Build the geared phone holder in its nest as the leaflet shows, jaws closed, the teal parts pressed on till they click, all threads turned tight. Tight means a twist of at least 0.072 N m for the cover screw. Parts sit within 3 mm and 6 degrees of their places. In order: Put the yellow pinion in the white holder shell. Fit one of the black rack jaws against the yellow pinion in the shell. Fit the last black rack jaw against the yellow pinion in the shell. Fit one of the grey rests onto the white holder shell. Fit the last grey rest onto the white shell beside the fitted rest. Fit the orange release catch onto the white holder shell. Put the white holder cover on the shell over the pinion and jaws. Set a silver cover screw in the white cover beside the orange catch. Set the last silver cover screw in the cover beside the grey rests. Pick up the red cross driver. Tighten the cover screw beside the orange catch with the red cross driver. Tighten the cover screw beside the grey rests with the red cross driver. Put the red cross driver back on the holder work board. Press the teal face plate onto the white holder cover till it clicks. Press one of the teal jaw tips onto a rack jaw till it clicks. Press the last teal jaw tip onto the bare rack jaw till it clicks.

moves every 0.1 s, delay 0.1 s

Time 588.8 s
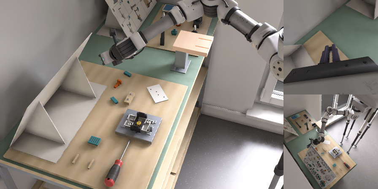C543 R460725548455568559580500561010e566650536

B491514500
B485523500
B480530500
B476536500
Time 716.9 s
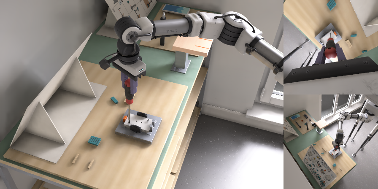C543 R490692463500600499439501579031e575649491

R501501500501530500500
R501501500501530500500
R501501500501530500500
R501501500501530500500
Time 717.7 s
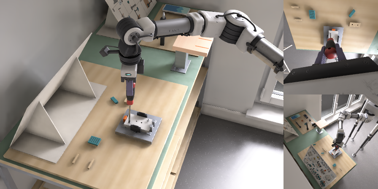C543 R491692462500600499513501599031e575648491

R500501500501530499500
R500501500501530499500
R500501499502530499500
R500501499502528499500
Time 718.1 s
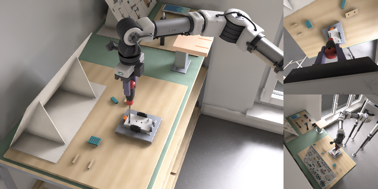C543 R491692462499600498556502583031e575647491

R500501500502518499500
R501501501501508499500
hold
hold
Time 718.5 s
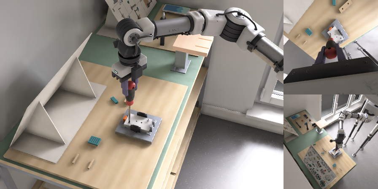C543 R491692461499600498573502568031e576646491

R501501501502499499500
R500501500502505499500
R500501500502516499500
R500501500501525498500
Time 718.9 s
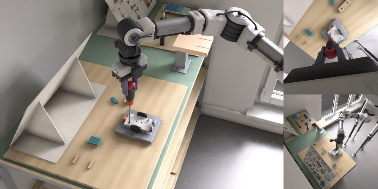C543 R490692461499600499579501561031e575645491

R500501500501529499500
R500501500501529498500
R500501500501529498500
R499501500501529498500
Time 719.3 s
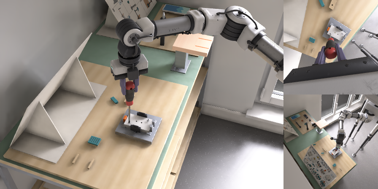C543 R490692461499600499597501525031e575644490

R499501500501529498500
R500501500501529498500
R500501500501529499500
R500501500501529498500
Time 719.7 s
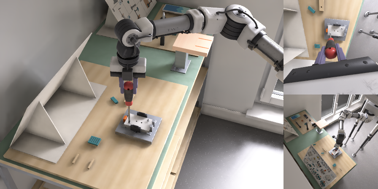C543 R489692461499600499599501485031e575642489

R499501501500529498500
R499501501500523498500
R500501500501513499500
R501501500501504499500
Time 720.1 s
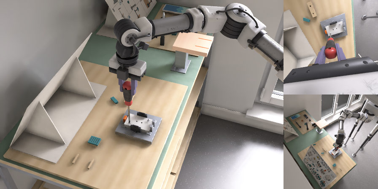C543 R489692461499600499589500455031e575641489

R501501500
hold
R500501500501501499500
R499501500501507499500
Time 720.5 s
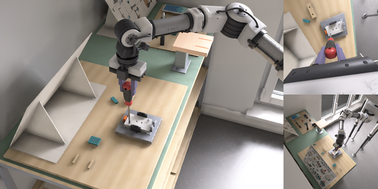C543 R489692461499600500589501454031e575641489

R498500500500512499500
R499500500500510499500
hold
R500500499501498500500
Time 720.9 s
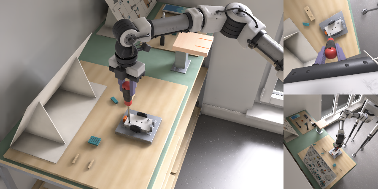C543 R489692461500600500583500444031e574640488

R500500500500494500500
R500499500
hold
R500497500
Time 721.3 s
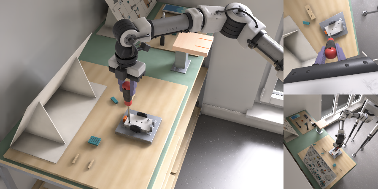C543 R489692461500600500586500448031e574640488

R500495500
R500494500
R500495500500495500500
R502497500501475500500
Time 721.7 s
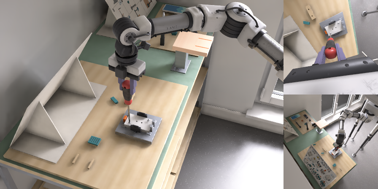C543 R489691461500600500586500449031e574640488

R504499501501452500500e500509504
R505501501501439500500
R504501501501436500500
R503500502501436500500
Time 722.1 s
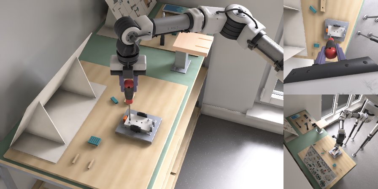C543 R490691461500600500599500511031e575642489

R503499503501436500500
R502500503500436500500
R501500503500436500500
R500500504501436500500
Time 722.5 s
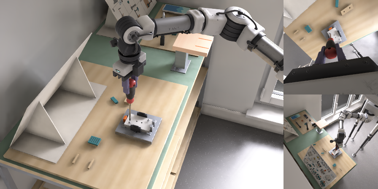C543 R491691462500600500544500590031e575646490

R499499504501436501500
R499500503501435501500
R498500503501435500500
R498500502501435500500
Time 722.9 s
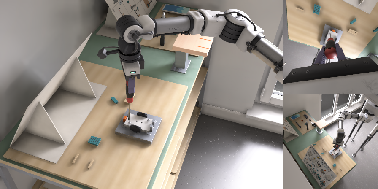C543 R491691464500600500458499591031e575648491

R497500501500436500500
R497500501500436500500
R496500500501436500500
R496499499501435501500
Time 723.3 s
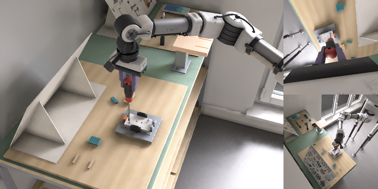C543 R489691464500600500406500535031e574649491

R497499498501435500500
R498499498501436500500
R498500498501436500500
R498500497501436500500e500495498
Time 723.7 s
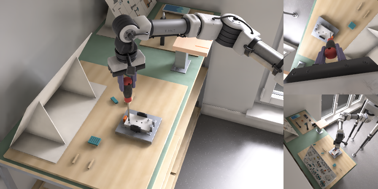C543 R488690463500600500420500440031e572651489

R499501497501439500500
R500503498500460500500
R500506499500486500500
R500506501500512500500
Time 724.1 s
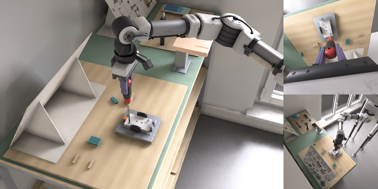C543 R488692462500600500465500406031e572650489

R500505502500525500500
R500503501499521500500
R500502501
R500502500500502500500
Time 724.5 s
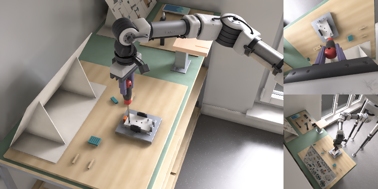C543 R488693463500600500443500418031e572650489

hold
hold
R500502501500512500500
R500502501499523500500
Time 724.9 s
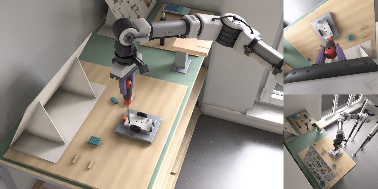C543 R488693463500600500442500418031e572650489

R500502502499530500500
R500502501500530500500
R501502501500530500500
R501502501500530500500
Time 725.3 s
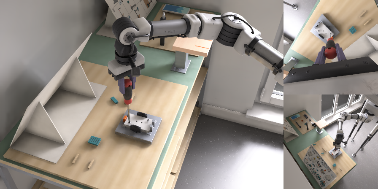C543 R488693463500600500415500447031e573649489

R501502502500531500500
R501502501500531500500
R501502501500531500500
R501502501500530500500
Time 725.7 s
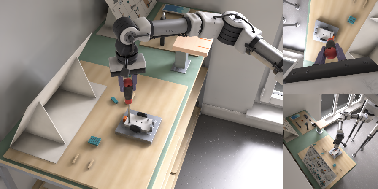C543 R489693464500600499400500492031e574648490

R501502501500530500500
R501502501500530500500
R501502501501531500500
R501502500501531500500
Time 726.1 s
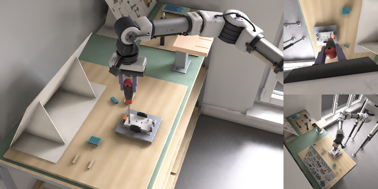C543 R490693464500600499405501532031e574647490

R501502500501531500500
R501502501501529501500
R500502501500519501500
hold
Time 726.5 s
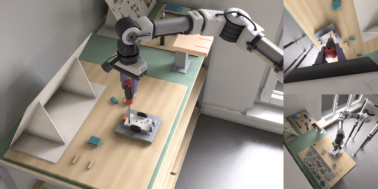C543 R490693464500600499423501564031e575646491

hold
hold
R500502501501512500500
R501502501501523500500
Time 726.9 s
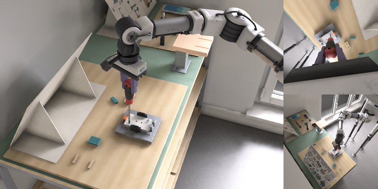C543 R490693464500600499427501569031e575646491

R501502500501530500500
R501502500501531500500
R501502500501531500500
R501502500501530500500
